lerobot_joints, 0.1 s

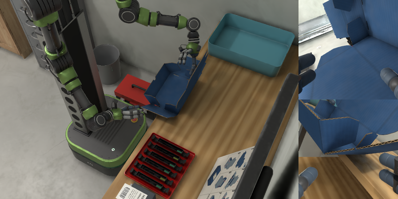R joints 23 -14 68 61 -84 -63, 378 -102 34, 71 70 -9, 61 -54 58, 79, tips 0 -49 145, 12 47 146, -12 47 146. L joints 25 4 78 43 -78 -128, 504 196 129, 17 -96 -22, 39 27 -88, 84, tips 0 51 145, 12 -50 146, -12 -50 147. Torso joints 759. Base. Camera 1010 -932 1522, -33 49 -80, 86 50 -5
{"right_j1.pos": 22.6, "right_j2.pos": -14.3, "right_j3.pos": 68.0, "right_j4.pos": 61.5, "right_j5.pos": -84.2, "right_j6.pos": -63.0, "right_grip.pos": 63, "right_thumb_x.pos": 0.0, "right_thumb_y.pos": -48.7, "right_thumb_z.pos": 145.4, "right_index_x.pos": 11.5, "right_index_y.pos": 47.4, "right_index_z.pos": 146.5, "right_middle_x.pos": -11.5, "right_middle_y.pos": 47.4, "right_middle_z.pos": 146.5, "left_j1.pos": 25.5, "left_j2.pos": 3.8, "left_j3.pos": 77.5, "left_j4.pos": 43.4, "left_j5.pos": -77.6, "left_j6.pos": -128.1, "left_grip.pos": 66, "left_thumb_x.pos": 0.0, "left_thumb_y.pos": 51.1, "left_thumb_z.pos": 145.5, "left_index_x.pos": 11.5, "left_index_y.pos": -50.0, "left_index_z.pos": 146.2, "left_middle_x.pos": -11.5, "left_middle_y.pos": -49.7, "left_middle_z.pos": 146.5, "t1.pos": 759.5, "forward.pos": 0.0, "left.pos": 0.0, "turn_left.pos": 0.0}

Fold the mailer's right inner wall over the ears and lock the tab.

{"right_j1.pos": 22.7, "right_j2.pos": -12.0, "right_j3.pos": 65.9, "right_j4.pos": 59.9, "right_j5.pos": -86.3, "right_j6.pos": -69.3, "right_grip.pos": 63, "right_thumb_x.pos": 0.0, "right_thumb_y.pos": -49.0, "right_thumb_z.pos": 145.4, "right_index_x.pos": 11.5, "right_index_y.pos": 47.8, "right_index_z.pos": 146.5, "right_middle_x.pos": -11.5, "right_middle_y.pos": 47.8, "right_middle_z.pos": 146.5, "left_j1.pos": 25.5, "left_j2.pos": 4.0, "left_j3.pos": 76.9, "left_j4.pos": 43.6, "left_j5.pos": -77.5, "left_j6.pos": -128.3, "left_grip.pos": 70, "left_thumb_x.pos": 0.0, "left_thumb_y.pos": 55.1, "left_thumb_z.pos": 145.5, "left_index_x.pos": 11.5, "left_index_y.pos": -50.3, "left_index_z.pos": 146.2, "left_middle_x.pos": -11.5, "left_middle_y.pos": -50.7, "left_middle_z.pos": 146.5, "t1.pos": 759.3, "forward.pos": 0.0, "left.pos": 0.1, "turn_left.pos": 0.0}
